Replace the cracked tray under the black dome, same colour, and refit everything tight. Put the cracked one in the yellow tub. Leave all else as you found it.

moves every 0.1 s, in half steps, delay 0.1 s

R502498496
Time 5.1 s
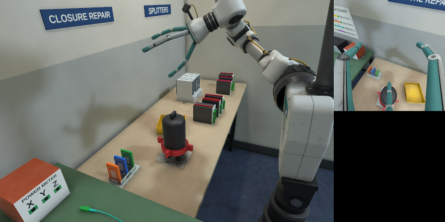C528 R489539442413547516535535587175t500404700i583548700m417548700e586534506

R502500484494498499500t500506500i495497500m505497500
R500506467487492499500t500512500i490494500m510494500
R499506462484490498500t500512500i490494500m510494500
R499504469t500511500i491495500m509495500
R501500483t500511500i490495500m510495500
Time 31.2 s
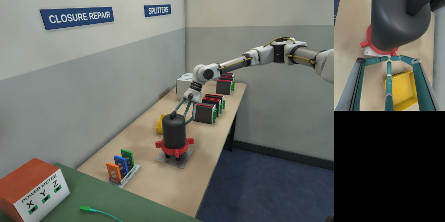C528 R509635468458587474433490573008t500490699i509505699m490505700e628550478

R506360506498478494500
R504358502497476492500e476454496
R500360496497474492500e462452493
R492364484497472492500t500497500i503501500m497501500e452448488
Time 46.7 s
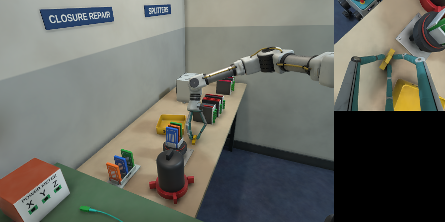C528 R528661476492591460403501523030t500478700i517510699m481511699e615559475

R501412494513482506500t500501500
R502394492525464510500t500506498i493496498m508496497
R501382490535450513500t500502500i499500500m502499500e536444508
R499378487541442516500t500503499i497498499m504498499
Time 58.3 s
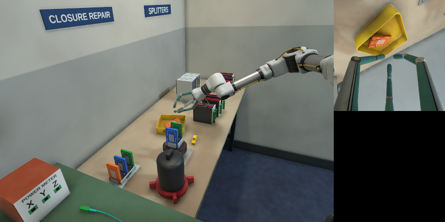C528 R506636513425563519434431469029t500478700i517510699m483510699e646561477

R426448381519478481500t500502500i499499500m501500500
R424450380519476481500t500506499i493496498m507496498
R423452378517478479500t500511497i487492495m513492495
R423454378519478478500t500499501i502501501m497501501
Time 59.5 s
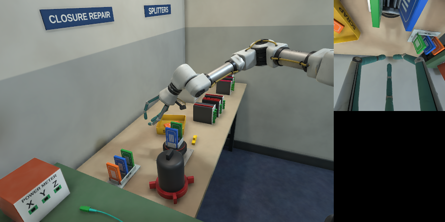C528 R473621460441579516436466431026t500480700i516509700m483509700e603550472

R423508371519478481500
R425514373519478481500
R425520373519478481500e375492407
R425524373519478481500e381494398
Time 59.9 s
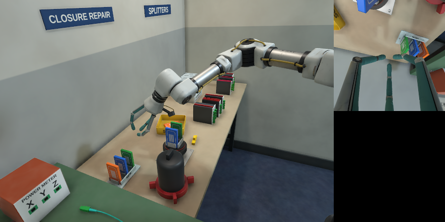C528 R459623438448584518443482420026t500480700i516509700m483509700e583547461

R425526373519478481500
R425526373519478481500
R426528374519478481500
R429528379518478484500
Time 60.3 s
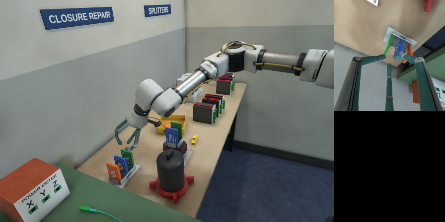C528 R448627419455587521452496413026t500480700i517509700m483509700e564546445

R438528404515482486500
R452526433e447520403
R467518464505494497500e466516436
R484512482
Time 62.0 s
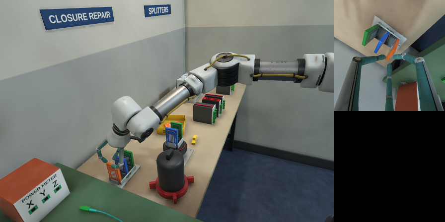C528 R437635404460589524459506409026t500480700i517509700m483509700e549552420

R501532497t500506500i496498500m505497500
R501518497t500506500i496497500
Rt500502500i499499500m501499500
Rt500506498i494496498m506497498
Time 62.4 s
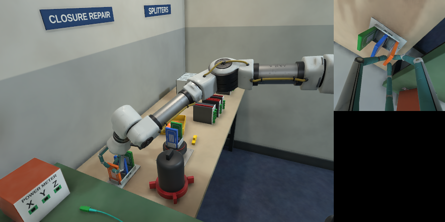C528 R436641405461588526456507410017t500485700i513508700m487507700e548556418

R502502499t500510496i488493495m512493495
Rt500513495i485491494m515491494
hold
Rt500512496i488490495
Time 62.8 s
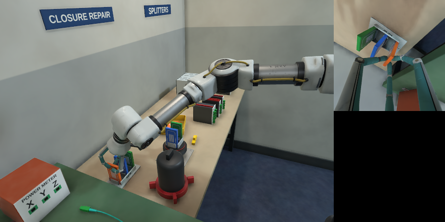C528 R436642405461588526456507410010t500488699i509507698m491506698e548556418

R501494497i489490495m511491495
R501470497i490490495
R501440497
R502406499e501446509
R503382498
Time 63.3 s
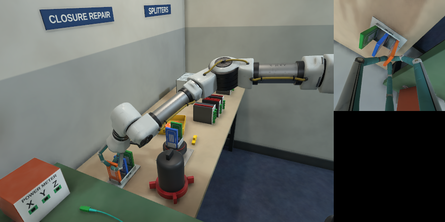C528 R436638405461588526456507410010t500488699i509507698m491506698e549554419

R503364498m510490495
R506354498
R517352508i491489495e515424519
R534358519e526418536
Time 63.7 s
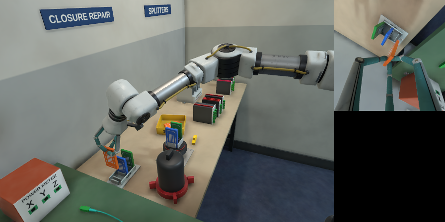C528 R437620405461588526456507410010t500488699i509507698m491506698e550544421

R559376536
R585398550
R606430565499502498500m509489496
R619456573
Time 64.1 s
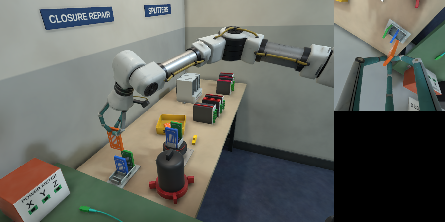C528 R445599411461588526456507410010t500488699i509506698m491506698e556531430

R626478576e600478614
R628490577e608488611
R628496577e611488602
R631498577499500498500
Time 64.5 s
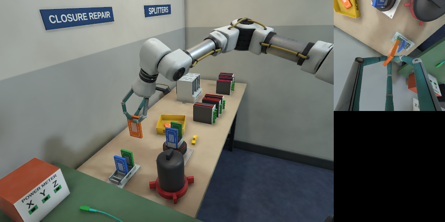C528 R464595423461588526456507411010t500487699i509506698m491505699e571527448

R629500578i492489496
R628500577
R624500574
R616500568e621510562
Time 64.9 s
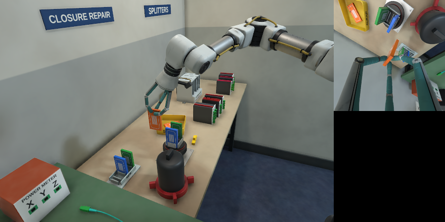C528 R484596435461588526456506411010t500487699i509505698m491505699e589527462

R595498555m508489496
R570498538
R547496524
R529498515
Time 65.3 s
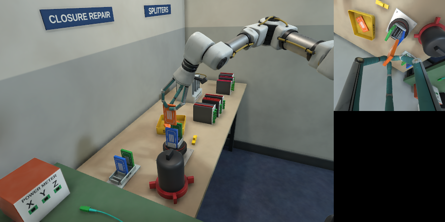C528 R498596444461588525456506410010t500487699i509505698m491505699e606528470

R517498508
hold
hold
R503498498
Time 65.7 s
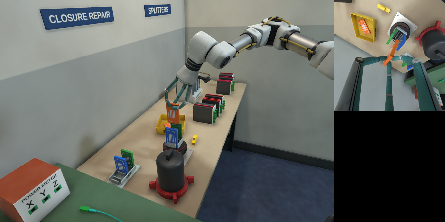C528 R502596446461589525456506411010t500487699i509505698m491505699e609529472

Ri493490496m507489495
hold
hold
hold
R500512496502502503500
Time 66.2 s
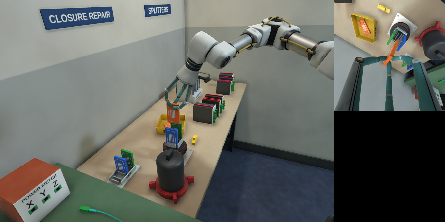C528 R502596446461589525456506411010t500487699i509505698m491505698e610529472

R501530494502504506500
R501556494
R501574494
R500584496e497538507
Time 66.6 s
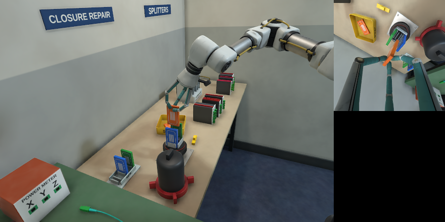C528 R502600446460588527454506411010t500487699i509505698m491505698e610531472

R501586497
R502574496i494489496m506489496
R502558496
R502544496
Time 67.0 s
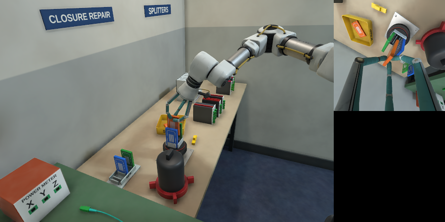C528 R502613446460588527454506411010t500487699i509505698m491505698e608537473

R501534497
R501530497
R501526497
R502522496
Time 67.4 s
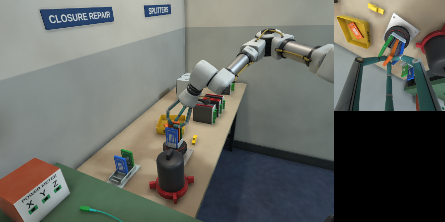C528 R502619446460588527454506411010t500486699i510505698m491505698e608540473

hold
hold
hold
hold
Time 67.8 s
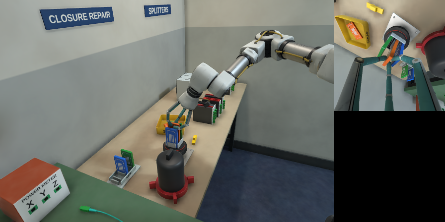C528 R502621446459587527454506411010t500486699i509504698m490504698e607541473

hold
R502502499t500507498i497495499m503495498
R502498499t500501500i500500501m500500501
R502494499t500499500i501500500m499500500
R501488497t500498500i502500500m499500500
R501480497i502500499m498500499
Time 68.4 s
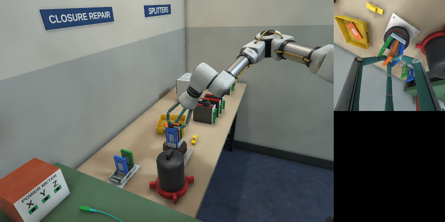C528 R502621446459587527454506411013t500485699i509506698m489505699e608541473

R501468497499500498500t500498500i503501500m497501500
R499456503492500488500t500498500m497501500
R498452508484500475500t500503500i500501502m501501501
R493462512473500462500t500505500i498500501m503500501e470456484
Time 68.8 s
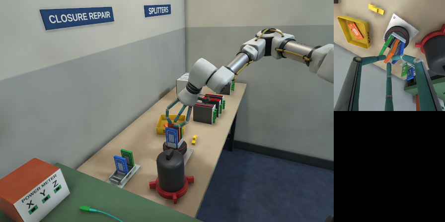C528 R502617446462589525454506411019t500482699i513507698m487506699e608539473

R493476512466500455500i497499501e457460478
R494488506469500460500t500505500i496498500m504498500
R496496500476498470500t500505500i496497500m504498500
R498498497486498483500t500508497i490494496m510494496
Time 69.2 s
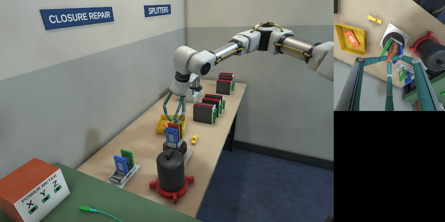C528 R502615448482598510455501411009t500489699i509506699m491505699e602533470

Rt500524489i470483484m530483484
R502498496498500497500t500506498i493496497m507496497
Rt500507498i490494496m511494496
Rt500500501i499499500m501499500
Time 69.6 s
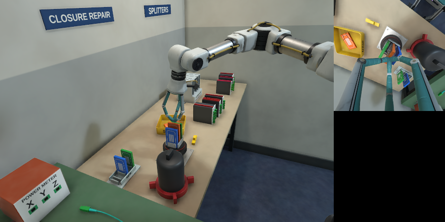C528 R502615447487599506455500410000t500494698i505502698m495502698e599532469

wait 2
R502506499t500498501i502502501m497502501
R504516502m498502501
R504524502t500499501
R503528501
R502530499
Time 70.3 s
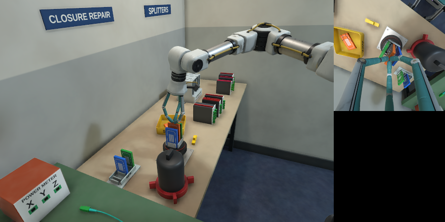C528 R502617448488599506455500411004t500491699i506504699m493504699e599534469

R501536497i503502502
R500540496i504502503
R501538494i504503504
R501530494i505503504m500500501
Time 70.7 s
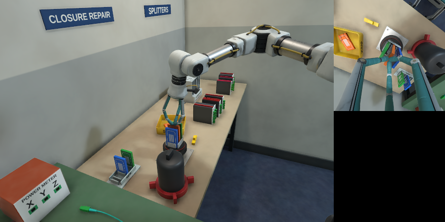C528 R502620448487599506455500411002t500491700i504502697m493504699e599536469

Ri506505505
hold
R501528502i508507506
Rm499501502
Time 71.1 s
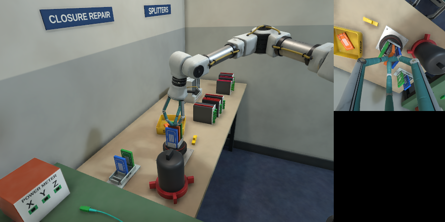C528 R502621447486599506455500411001t500491700i504501697m493503698e598536469

Ri509508507
Ri510509507m499502503
hold
R503524501i511510507m498502502
R503502501500504496500i511510507
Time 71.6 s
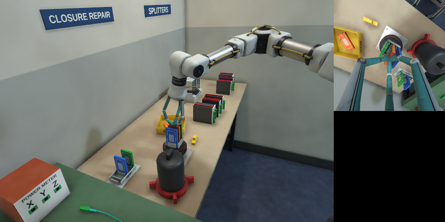C528 R502620447486599506455499410001t500491700i504501697m494504699e598536469

R505478504497508495500t500498500i514512507m495503502
R510460512488526493500t500492500i521515507m489506502e507480500
R522450524482544490500t500487500i528517505m488506500e522476505
R541464545476562489500t500490500i522512501m492504499e536484512
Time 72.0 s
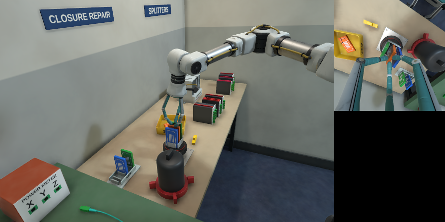C528 R503618448490599504449498414023t500486700i518514704m487508701e598535469

R557488563472570487500i500498496m497501498
R569518577470572486500i490491496
R573536584470572486500i488491496
R571550580470574486500
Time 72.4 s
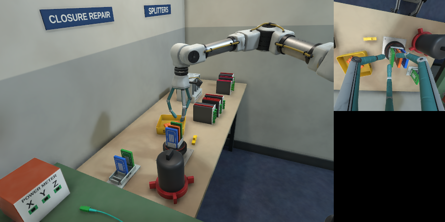C528 R511616457495600492422491438034t500478700i523514701m482511699e605534471

R566560576470574486500
R560574566470574486500e544542517
R552586559470574486500e539540513
R546598549472572487500
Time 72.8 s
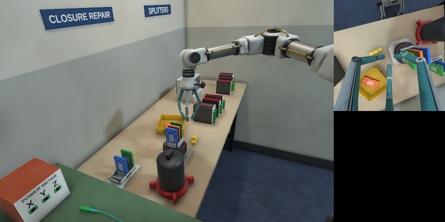C528 R521626468496597477404490475031t500478700i519511700m482511699e614540475

R539604542472572487500
R532602531475566487500
R526590526477558491500
R516574518484540494500
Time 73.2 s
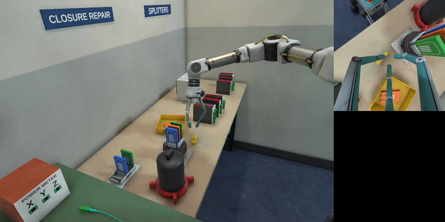C528 R527642474492593464401497513031t500478700i519511700m481511699e618547476

R509556511491524497500
R505538504496512498500
R500520500
hold
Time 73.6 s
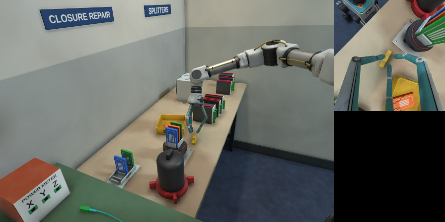C528 R528650476489591460404500527031t500478700i519511700m481511699e619552476

hold
hold
R504512495500504500500e493504500
R506526494500506500500e499504498
R506536494
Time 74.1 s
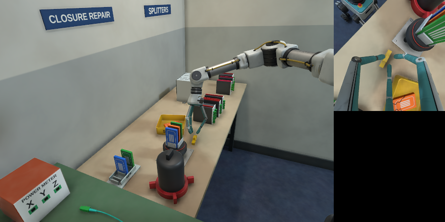C528 R528652476489591461404500528031t500478700i519511700m482511699e618553476

R502538496503504501500
R502536496
R502532499t500504500i498498500m502499500
R503524498t500506500i496497500m504498500
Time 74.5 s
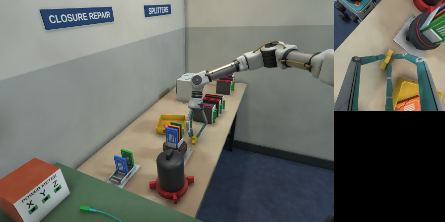C528 R528658476488591461405500531031t500478700i519511700m481511699e618554476

Rt500506500i496497500
R501504497t500505500i495498500m504498500
Rt500501500i495498500m499500500
Rt500505498i494497498m505496498
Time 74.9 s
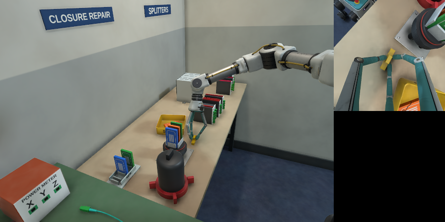C528 R529661476487591462405500531021t500484700i515508700m485509699e617555476

Rt500510496i489493495m512492495
Rt500515494i485490493m517489493
Rt500514495
R502494496i486491494
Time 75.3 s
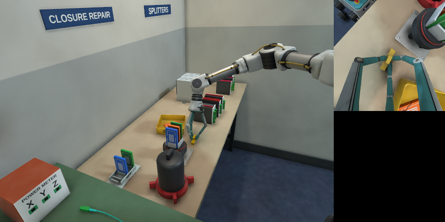C528 R528661476487592462405500531014t500486699i510508698m490508697e617555476

R502472496i488490494m507490497
R501442497m505490497
R501406497500502500500
R501382497500504500500i491488495e528456506
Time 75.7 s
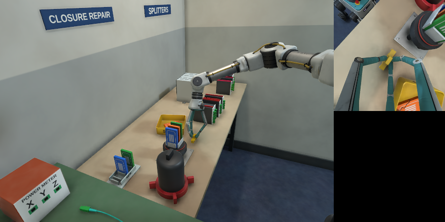C528 R529657476487592462405500531010t500487699i508508697m495508697e618554476

R501368497500506500500e528454506
R501360497500508500500e527450504
R497358492500508500500e525454503
R490360485500508500500i492487495m504489497e517456501
